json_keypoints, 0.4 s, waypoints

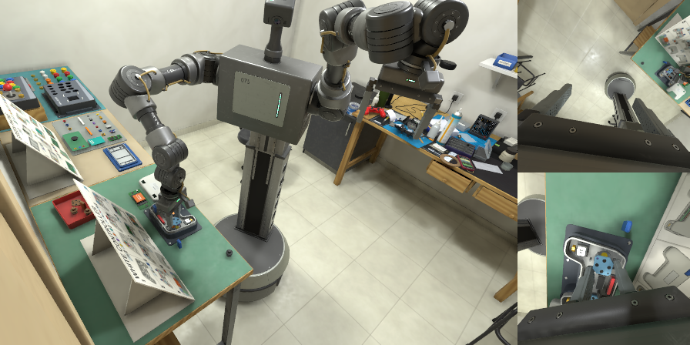R 522 -131 63, 0 0 -100, 100 0 0, 36. L 481 412 617, 0 0 -100, 0 -100 0, 110. Camera 1126 328 914, -74 -21 -63, -37 92 12
{"right": {"points": [521.8, -131.5, 182.7, 494.1, -131.4, 62.7, 549.8, -131.3, 62.7]}, "left": {"points": [481.1, 411.8, 736.7, 481.1, 346.8, 616.7, 481.1, 476.8, 616.7]}}

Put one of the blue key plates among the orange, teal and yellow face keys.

{"right": {"points": [521.8, -131.7, 164.0, 496.0, -131.6, 44.0, 547.8, -131.5, 44.1]}, "left": {"points": [481.3, 411.9, 736.5, 481.3, 346.9, 616.5, 481.2, 476.9, 616.5]}}
